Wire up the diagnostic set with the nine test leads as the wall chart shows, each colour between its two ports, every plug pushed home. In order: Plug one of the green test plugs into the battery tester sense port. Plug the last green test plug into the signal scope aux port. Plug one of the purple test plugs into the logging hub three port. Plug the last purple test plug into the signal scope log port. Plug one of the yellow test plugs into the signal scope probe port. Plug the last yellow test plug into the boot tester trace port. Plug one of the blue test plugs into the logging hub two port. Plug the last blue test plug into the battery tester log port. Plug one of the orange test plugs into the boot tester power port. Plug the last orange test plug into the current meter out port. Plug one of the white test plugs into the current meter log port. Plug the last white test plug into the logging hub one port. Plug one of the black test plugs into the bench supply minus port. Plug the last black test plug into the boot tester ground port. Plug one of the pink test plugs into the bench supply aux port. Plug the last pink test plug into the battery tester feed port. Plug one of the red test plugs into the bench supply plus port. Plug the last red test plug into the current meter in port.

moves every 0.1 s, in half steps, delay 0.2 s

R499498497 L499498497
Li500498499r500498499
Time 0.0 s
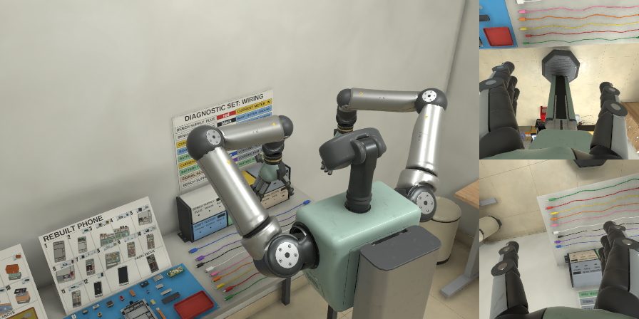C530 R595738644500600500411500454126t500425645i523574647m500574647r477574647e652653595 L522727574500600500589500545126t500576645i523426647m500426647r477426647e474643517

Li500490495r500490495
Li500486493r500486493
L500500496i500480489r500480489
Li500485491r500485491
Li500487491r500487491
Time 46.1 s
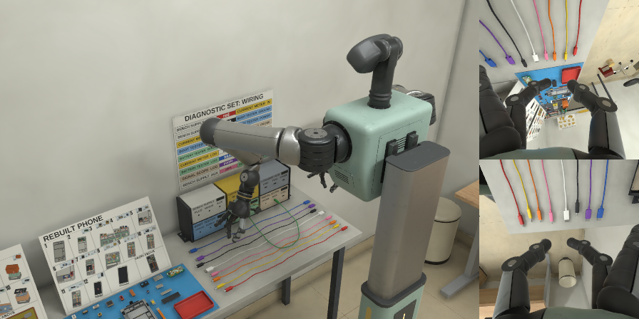C530 R591785674499600501445498584023t500479645i523602629m500520647r477603629e654687692 L486784593469585458548476416024t500522645i523398629m500480646r477399631e473671585

hold
hold
hold
hold
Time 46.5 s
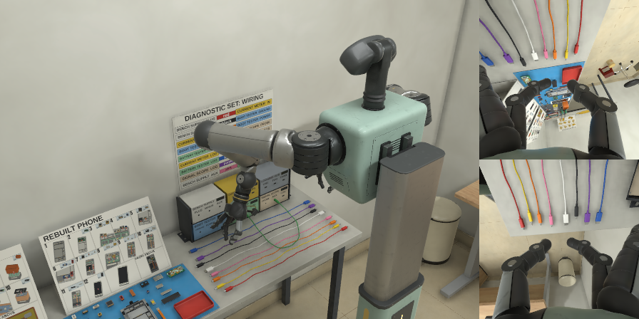C530 R589785673499600502445498584023t500479645i523602629m500520647r477603629e654686691 L484785592470586458548476416024t500522645i523398629m500480646r477399631e473671585

hold
hold
R493520514 L482518488
R482544534 L463536477
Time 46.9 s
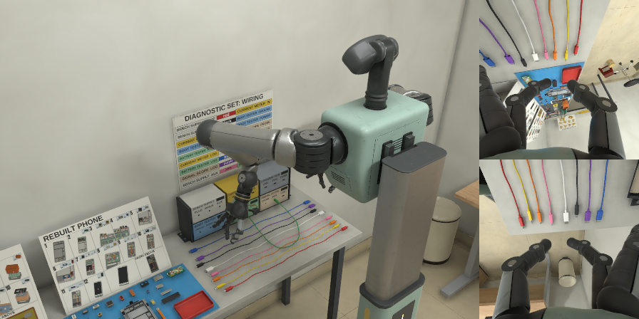C530 R589785673499600501445498584023t500479645i523602629m500520647r477603629e655687691 L485785593470586458548476416024t500522645i523398629m500480646r477399631e473671586

R472562544 L448552470
R466568550 L439558466
R467572552 L437562462
R468568551e452528492 L440560464e489550452
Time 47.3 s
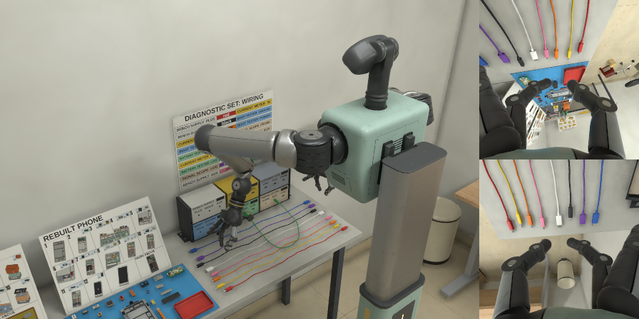C530 R586794679500600501445499584023t500479645i523602629m500520647r477603629e651690691 L477792589470586458548476416024t500522645i523398629m500480646r477399631e471675582

R474558542e455522491 L451550469e490552450
R480542533 L462536474
R490522518 L480518486
hold
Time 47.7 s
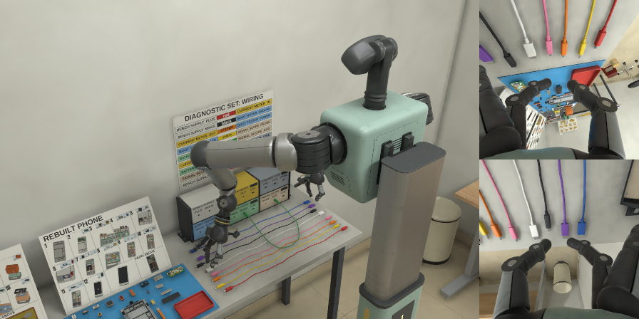C530 R578809691500600501445499584023t500479645i523602629m500520647r477603629e641697689 L464805581470586458549475416024t500522645i523398629m500480646r477399631e468685572

hold
R504498498
hold
hold
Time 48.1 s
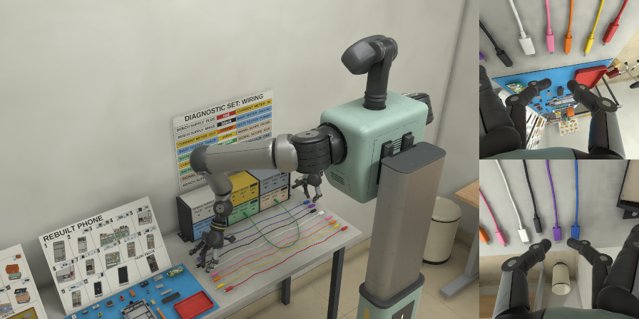C530 R577812693500600502445498584023t500479645i523602629m500520647r477603629e639698688 L461808580470586458549476416024t500522645i523398629m500480646r477399631e468686570

hold
R503498499 L504498501
L504498501
hold
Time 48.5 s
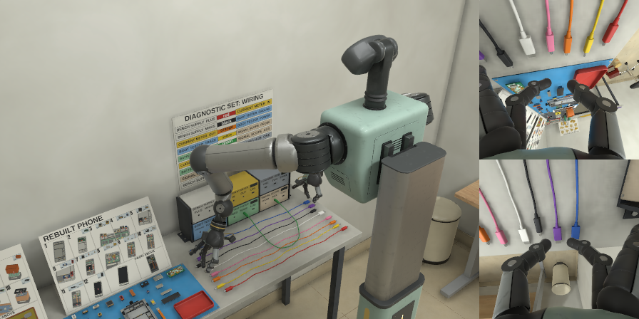C530 R577812693500600502445498584023t500479645i523602629m500520647r477603629e639698688 L461808580470586458549476416024t500522645i523398629m500480646r477399631e468686570

hold
L501502498503498492500r500498498e495506482
L502504497506496485500t500494498i500502501m500509497r500499499e490510464
L500508493506494480500t500499500i500500499m500501500r500498498
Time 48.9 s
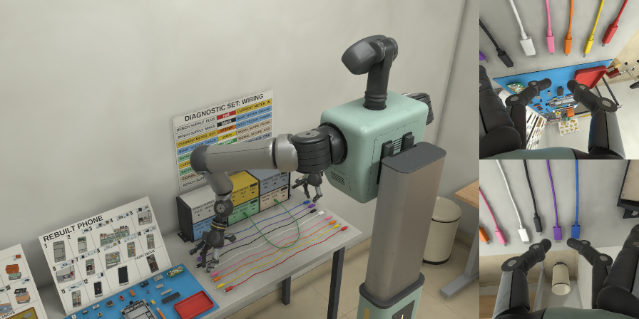C530 R577812693499600502445498584023t500479645i523602629m500520647r477603629e639698688 L462808580470586458549476416024t500522645i523398629m500480646r477399631e468686571

L500512493506492477500t500496499i500499500m500505499
L502516497506494480500t500489496i500502502m500515494r500500499
R503500499 L502520497506496485500t500500501i500499500m500500501r500497497e500516483
L504520498t500494498i500503503m500508497r500498499e503522488
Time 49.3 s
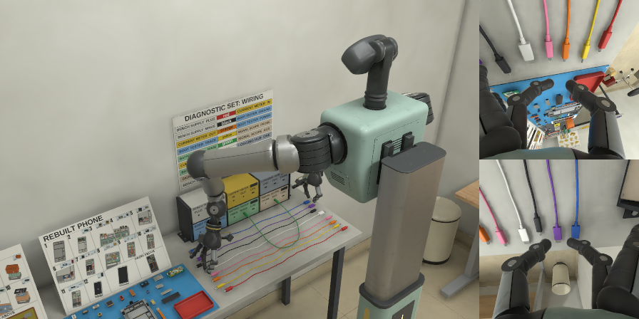C530 R577812693500600502445498584023t500479645i523602629m500520647r477603629e639698688 L462810579485591461548472417018t500519644i523398629m500484646r477400632e466687563

L502516497t500505502i500498499m500491504r500494494e505522496
L509508487r500496496
L515498479m500492503
L511482488
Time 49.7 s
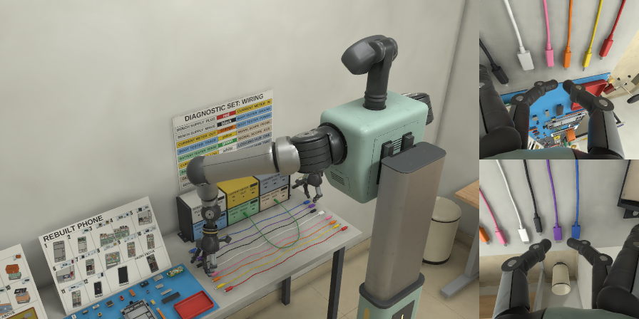C530 R577813693500600502445498584023t500479645i523602629m500520647r477603629e639698688 L462815579492592463548471417006t500514643i523399631m500491644r477400632e466691560

L501468506
L494474534i500498498
L491490556
L493504560
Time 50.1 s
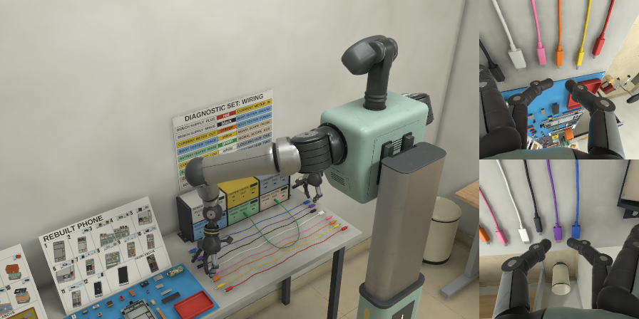C530 R577812693500600502445498584023t500479645i523602629m500520647r477603629e639698688 L463811578491593463548471417018t500519644i523399631m500483647r477398629e465689558

L492512550
L496518527
L501518506
L510512485
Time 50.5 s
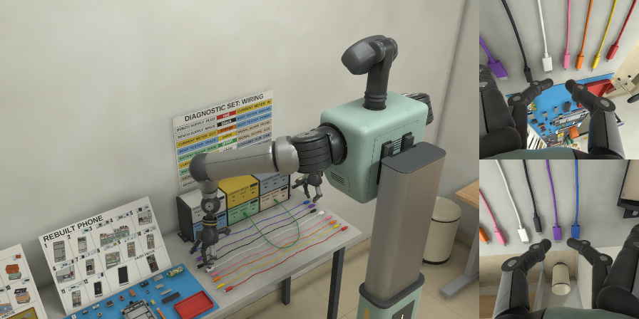C530 R577813693500600502445498584023t500479645i523602629m500520647r477603629e639698688 L461812589492592462548471417018t500519645i523399631m500483647r477398629e468691567

L517500475
L511484483e492486490
L500472500503500499500t500502500m500498500e492478494
L492474519511496498500t500503500m500497500e490480483
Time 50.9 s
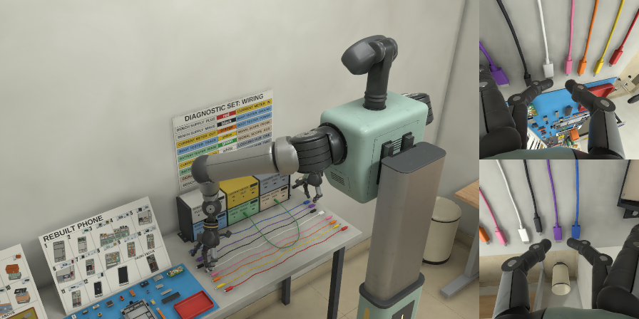C530 R577812693500600502445498584023t500479645i523602629m500520647r477603629e639698688 L463814587492592463548471417018t500519645i523399631m500483647r477398629e468692566

L484482535522494496500e486482474
L481490543528494495500
L481492543529494496500
L480494544531494497500
